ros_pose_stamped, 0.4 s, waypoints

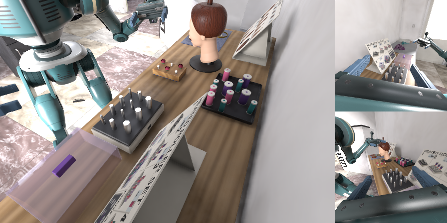R 424 -113 266, -6 99 -9, 98 8 21, 110. L 291 350 311, 76 -65 -7, -65 -74 -18, 110. Base. Camera 902 16 550, -56 39 -73, 57 82 0
right_pose: {position: {x: 0.4242, y: -0.1132, z: 0.2660}, orientation: {x: -0.446, y: -0.587, z: -0.512, w: 0.441}}
right_gripper: {position: 0.1100}
left_pose: {position: {x: 0.2906, y: 0.3499, z: 0.3109}, orientation: {x: 0.659, y: -0.317, z: 0.659, w: 0.177}}
left_gripper: {position: 0.1100}
base: {forward: 0.0000, left: 0.0000, turn_left: 0.000}

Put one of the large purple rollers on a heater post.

right_pose: {position: {x: 0.4241, y: -0.1138, z: 0.2659}, orientation: {x: -0.445, y: -0.587, z: -0.512, w: 0.442}}
left_pose: {position: {x: 0.2903, y: 0.3492, z: 0.3114}, orientation: {x: 0.659, y: -0.316, z: 0.659, w: 0.176}}
base: {forward: 0.0040, left: 0.0059, turn_left: -0.024}
